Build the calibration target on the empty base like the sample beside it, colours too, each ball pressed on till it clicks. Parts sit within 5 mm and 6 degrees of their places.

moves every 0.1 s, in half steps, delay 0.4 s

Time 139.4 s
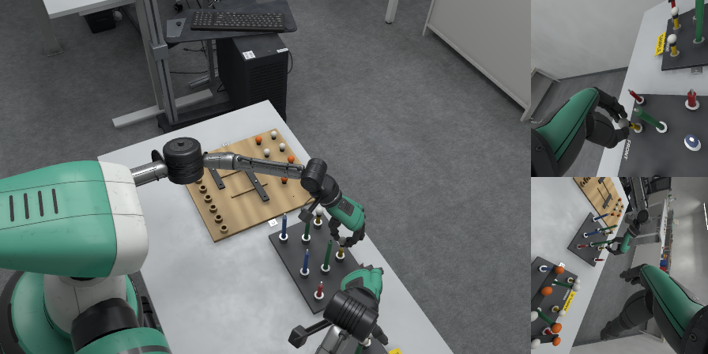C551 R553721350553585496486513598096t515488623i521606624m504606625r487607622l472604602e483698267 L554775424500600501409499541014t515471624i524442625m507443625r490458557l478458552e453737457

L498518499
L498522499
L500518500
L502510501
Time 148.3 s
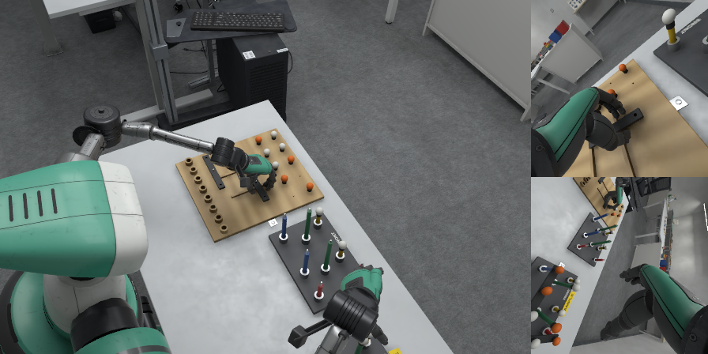C551 R553721350553585496486513598096t515488623i521606624m504606625r487607622l472604602e483697267 L501795481499600501410500456031t515477624i523431626m506431626r490460566l478461559e395740490

Lt499500500i500507499m500501499
Lt500495499i500502499m500502498
Lt501490497i499503498m500504497r500500498l500500498
Lt502485496i499503498m500506498r500500497l501500497
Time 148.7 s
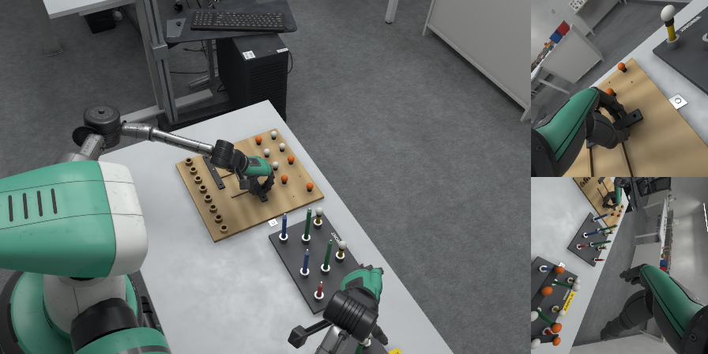C551 R553721350553585496486513598096t515488623i521606624m504606625r487607622l472604602e483697267 L501797481500600501410501456019t515472624i524439626m506439626r490460566l478461559e395741490

Li499505498
L500494500t501488497i499506498r500500497l501499497
L500486500r500500497
L500466500l500500498
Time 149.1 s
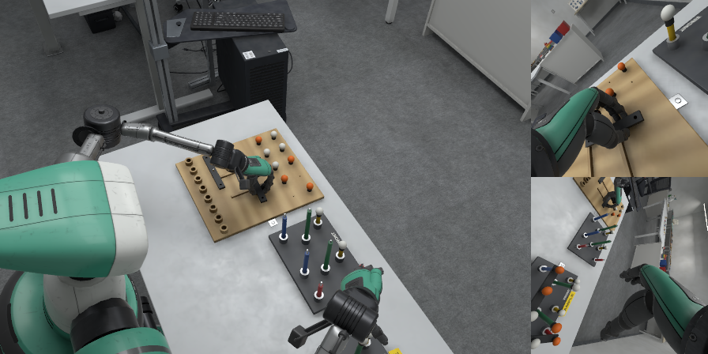C551 R553721350553585496486513598096t515488623i521606624m504606625r487607622l472604602e483697267 L501797481500600501410501456017t515473625i524442626m506440625r490460566l478461559e395741490

L500444500r499500497l500500498
L502414501
L500394500r500499497l500499498
L502382497e507466505
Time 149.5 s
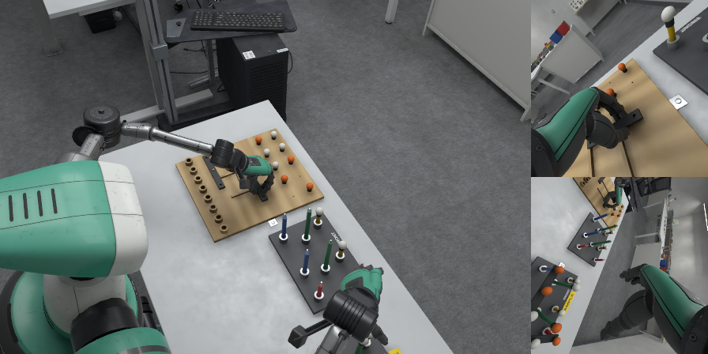C551 R553721350553585496486513598096t515488623i521606624m504606625r487607622l472604602e483697267 L501796481500600501410501456016t515471624i524441625m507440626r491460561l479460555e395740490

L506386492e518466503
L514398476r500499499l500499499e533472499
L523414460499504502500e542478495
L522442454500516500500
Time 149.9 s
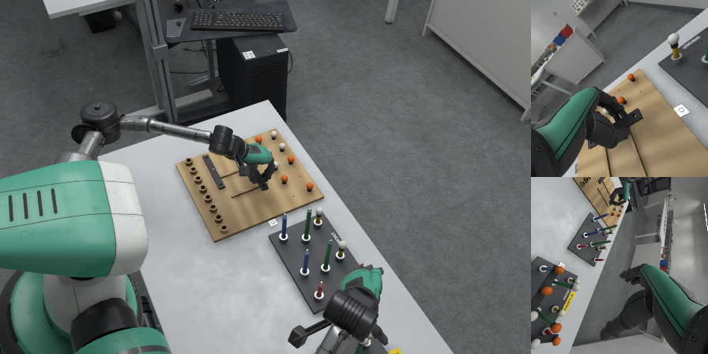C551 R553721350553585496486513598096t515488623i521606624m504606625r487607622l472604602e483697267 L501781481500600501410501456016t515471624i524441625m507440626r490460558l479460553e395737490

L520466461500528500500m499507497r499499499
L520482461500536500500
L525486454500538500500
L530492443500538500500
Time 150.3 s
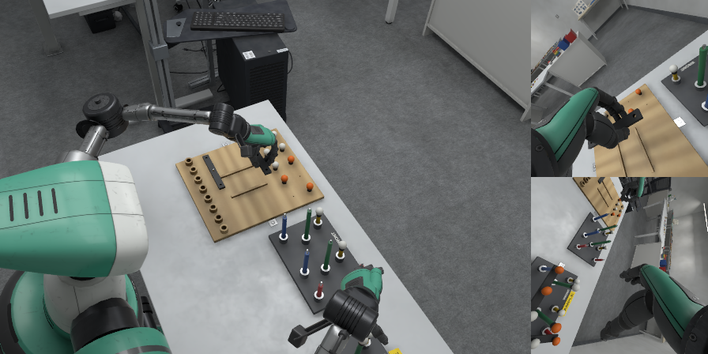C551 R553721350553585496486513598096t515488623i521606624m504606625r487607622l472604602e483697267 L502762478500600501410501456016t515471624i524441625m507440626r490458557l478459552e401731490

L534494434498538499500
L535498429498540499500
L538500429500540500500e549498486
L538500429500538500500
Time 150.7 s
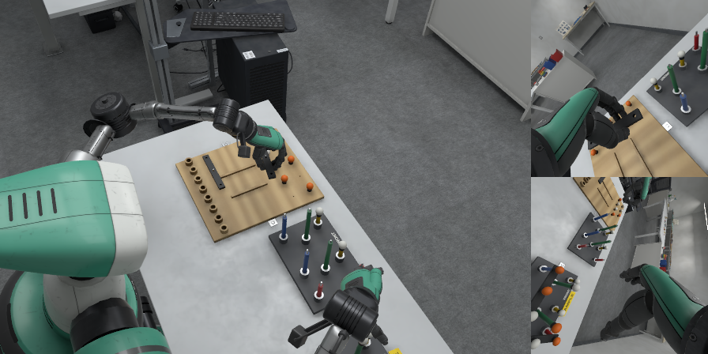C551 R553721350553585496486513598096t515488623i521606624m504606625r487607622l472604602e483697267 L507755468500600501403500478016t515471624i524441625m506441626r490457556l478458551e406730489

L536498428500538500500
L537496426498540499500
L536498428498540499500
L538498429500538500500
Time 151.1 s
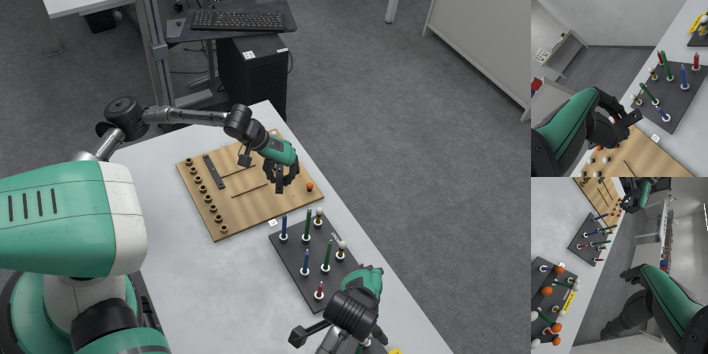C551 R553721350553585496486513598096t515488623i521606624m504606625r487607622l472604602e483697267 L515754454500600501400500505016t515471624i524441625m506441626r490457556l478458551e415731487

L538500429500538500500
L537500426500538500500
L536500428500538497500e555496456
L536498428500538497500
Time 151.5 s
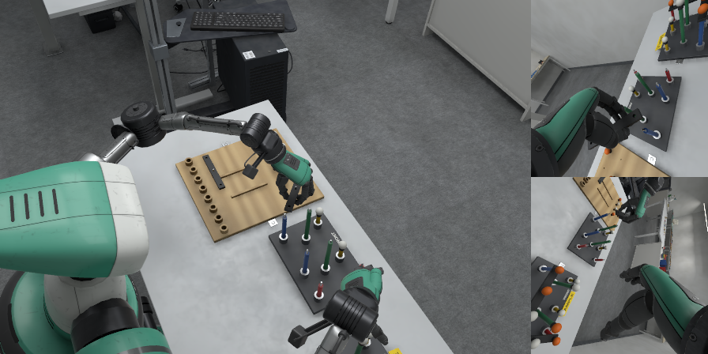C551 R553721350553585496486513598096t515488623i521606624m504606625r487607622l472604602e483698267 L522754441500600500404500529016t515471624i524441625m506441626r490457556l478458551e427731482

L538496429501538498500
L536498428500540500500
L538498429500540500500
L535500436500538500500
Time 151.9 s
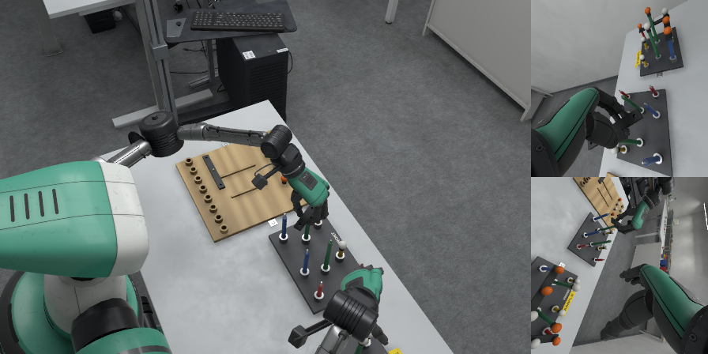C551 R554721350553585496486513598096t515488623i521606624m504606625r487607622l472604602e483698267 L530754425500600501418499557016t515471624i524441625m506441626r490457556l478458551e439731473

L530502443500536500500
L524514451500530497500
L520530458500522497500
L515562472500512500500
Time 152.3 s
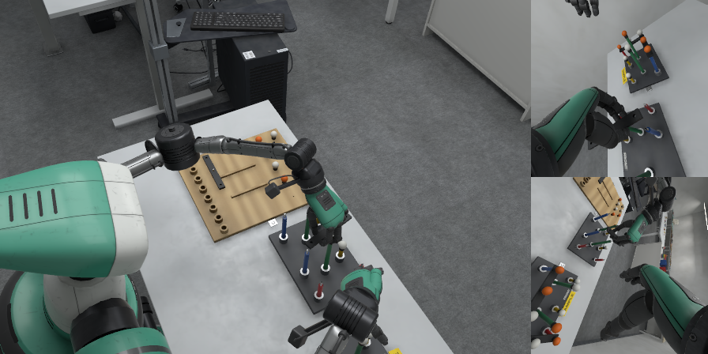C551 R553721350553585496486513598096t515488623i521606624m504606625r487607622l472604602e483697267 L538754410500600501437499577016t515471624i524441625m506441626r490457556l478458551e451730460

L509586484500504500500e502534490
L502584494e497536505
L498562499e494530508
L498532499
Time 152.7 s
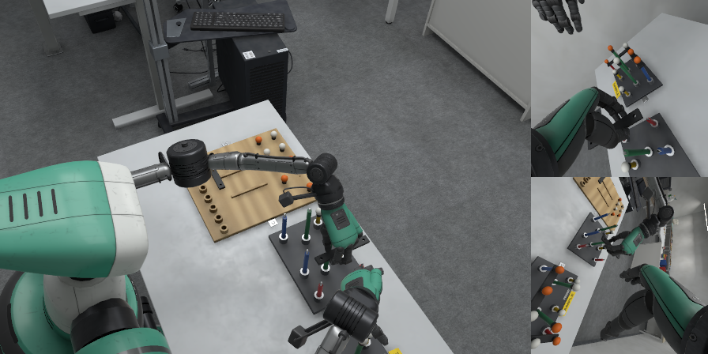C551 R553721350553585496486513598096t515488623i521606624m504606625r487607622l472604602e483697267 L543756401500600500454500589016t515471624i524441625m506441626r490457556l478458551e459730447

hold
hold
hold
hold
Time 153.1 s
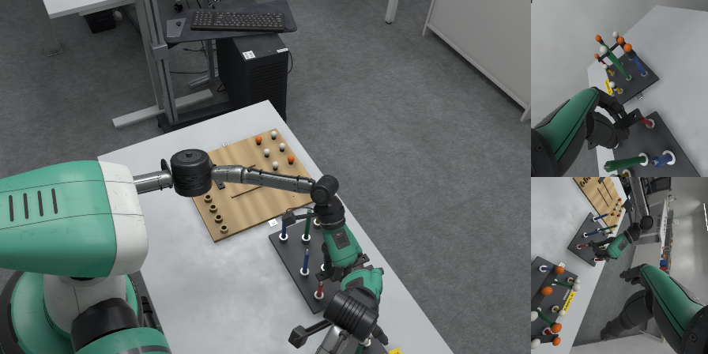C551 R554721350553585496486513598096t515488623i521606624m504606625r487607622l472604602e483697267 L545772398500600500457500590016t515471624i524441625m506441626r490457556l478458551e459736446

L501504498501500496500
L501508498503500492500
L500512497
L498514499
L500520500
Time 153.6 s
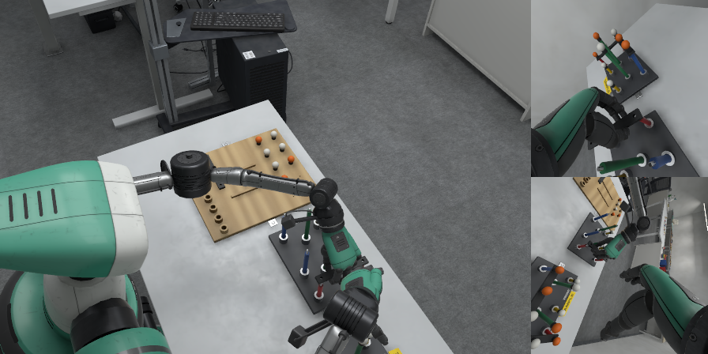C551 R553721350553585496486513598096t515488623i521606624m504606625r487607622l472604602e483697267 L545774398500600500457500590016t515471624i524441625m506441626r490457556l478458551e459737446

L500524500
L500518500
hold
hold
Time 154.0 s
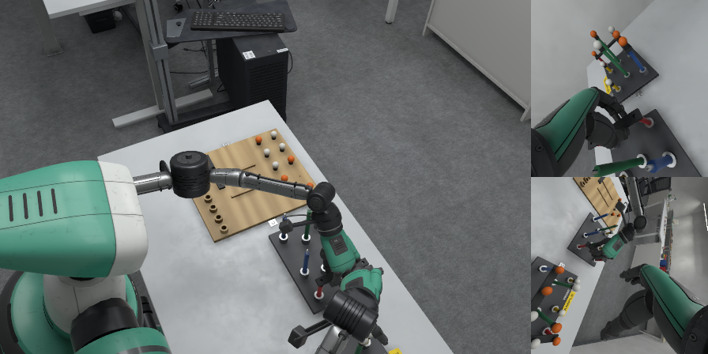C551 R553721350553585496486513598096t515488623i521606624m504606625r487607622l472604602e483697267 L545777397503600502457500590016t515471624i524441625m506441626r490457556l478458551e458739447

hold
Lt501494499i499503499m500503499
Lt500499500i500501500m500501500
Lt500501500i500499500m500499500
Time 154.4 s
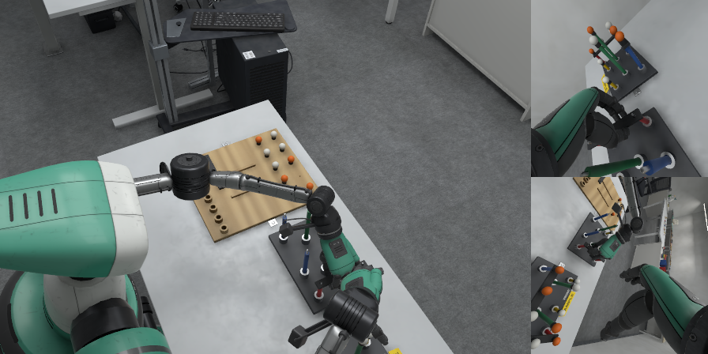C551 R553721350553585496486513598096t515488623i521606624m504606625r487607622l472604602e483697267 L545780397503600502456500590016t515471624i524441625m506441626r490457556l478458551e458741447

Lt500501500i500498500m500498500
Lt500502500i500497500m500497500
Lt500502500i500497500m500497500
Lt500508500i500490500m500489500r500501502l500501502
Lt500508500i500488500m500488500r500502506l501503503
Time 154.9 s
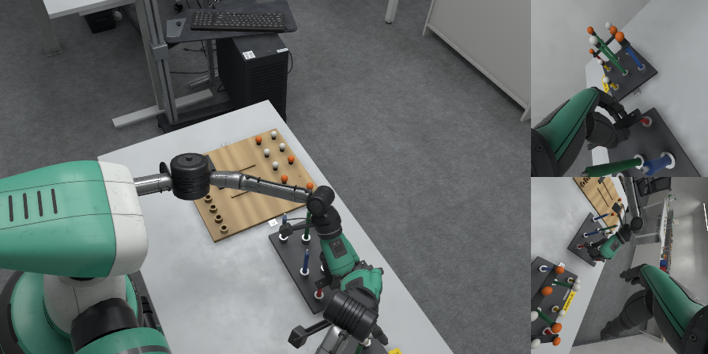C551 R553721350553585496486513598096t515488623i521606624m504606625r487607622l472604602e483697267 L545780397503600502456500590019t516473625i524440626m506440626r490457556l478458551e458741447

Lt500505500l501502505
Lr500501503l500501503
Lm500499499r500500502l500500502
Lr500500502l500500502
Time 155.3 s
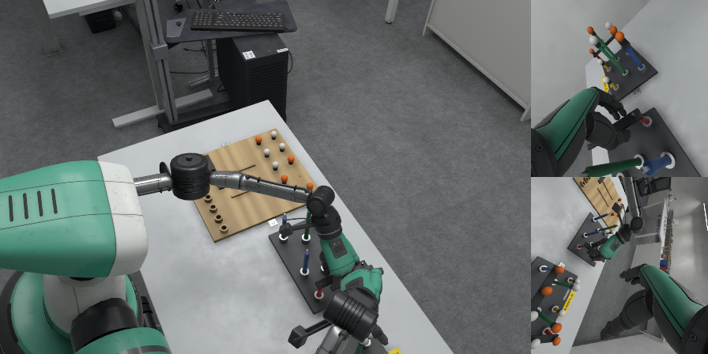C551 R553721350553585496486513598096t515488623i521606624m504606625r487607622l472604602e483697267 L545780397503600502456500590026t515476625i524436626m506435626r490458557l478459552e458741447

hold
Lr500500502l501500502
L500490500r500500502l501500502
L500474500r500500502
L500462500
L498460499
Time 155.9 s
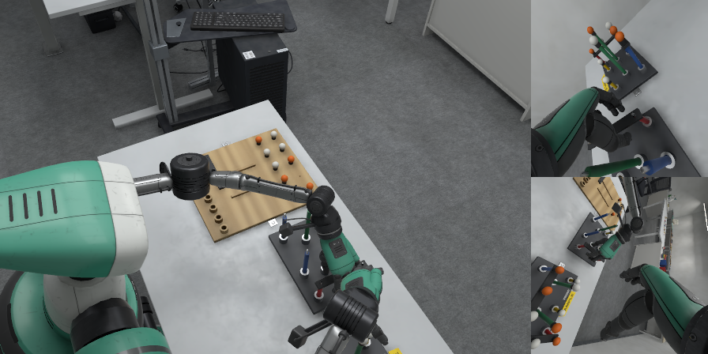C551 R553721350553585496486513598096t515488623i521606624m504606625r487607622l472604602e483697267 L545780397503600502456500590040t515481625i524426626m506426625r490460564l478461558e458741447

L498470499
hold
hold
hold
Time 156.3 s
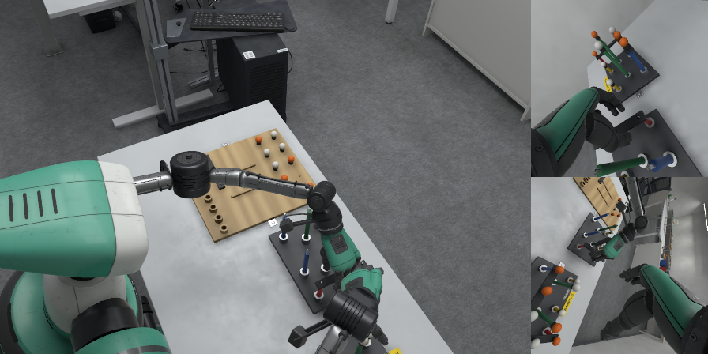C551 R553721350553585496486513598096t515488623i521606624m504606625r487607622l472604602e483697267 L545775397503600502457500590040t515481625i524426626m506426625r490460566l479461559e458739447

hold
Lt499503501i499495501m500504498
Lt500512502i497485502m499517488
Lt500523500i495475500m499529468
Lt500526498i494475497m500524459
Lt500520497i494484496m501512464
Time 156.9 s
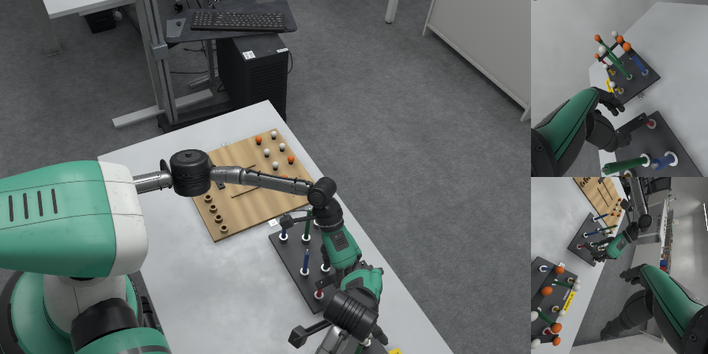C551 R553721350553585496486513598096t515488623i521606624m504606625r487607622l472604602e483697267 L545772397503600502456500590040t515481625i524426626m506426625r490459566l479461559e458737447

Lm501502484
Lm501502493
Lm500501497
Lm500500497
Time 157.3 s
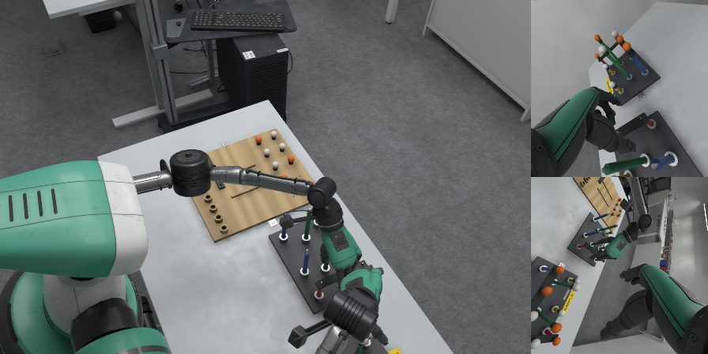C551 R553721350553585496486513598096t515488623i521606624m504606625r487607622l472604602e483697267 L545772397503600502456500590055t515497626i520406627m505450603r490459566l479461559e458737447

hold
L500498500t500495501i500504501
L499482502t500488502i500513502
L498458503t500485501i500517497
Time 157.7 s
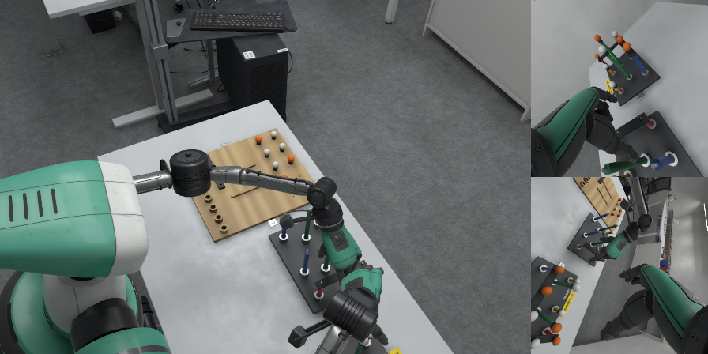C551 R553721350553585496486513598096t515488623i521606624m504606625r487607622l472604602e483697267 L545772397503600502456500590072t515512623i515395624m506457577r490459566l479461559e458737447

L481448523498498499500t500487497i500514494e489476534
L459456552t500489492i500512487e468490566
L440478578499496502500t500489484i501511486e449506586
L434494588499496502500t500491485i501511489
